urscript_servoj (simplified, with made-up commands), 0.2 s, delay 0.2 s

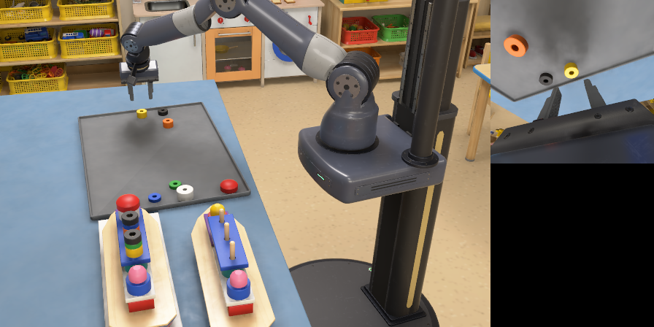R joints 43 67 45 -19 58 -116, 503 -505 80, -5 -33 -94, 99 -15 0, 46. Torso joints 517. Base. Camera 795 1232 865, -29 -81 -51, -94 34 0
servoj([0.7582, 1.1692, 0.7767, -0.3329, 1.0173, -2.0303])
rq_move(149)
set_torso([0.517])
set_base([0.000, 0.000, 0.0000])

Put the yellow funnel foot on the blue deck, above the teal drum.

servoj([0.7628, 1.1995, 0.7584, -0.3375, 0.9986, -2.0289])
